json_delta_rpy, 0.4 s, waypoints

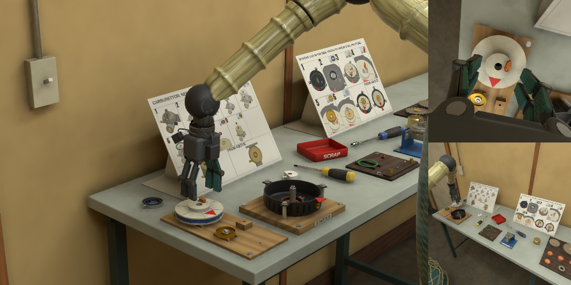R 772 31 88, 2 1 -100, -13 -99 -2, 72. Camera -315 1297 809, 60 -73 -34, -77 -63 -1

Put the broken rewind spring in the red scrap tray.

{"arm": {"position": {"x": -41.4, "y": -50.2, "z": 26.8}, "rotation": {"roll": 7.9, "pitch": -7.0, "yaw": -23.9}}}
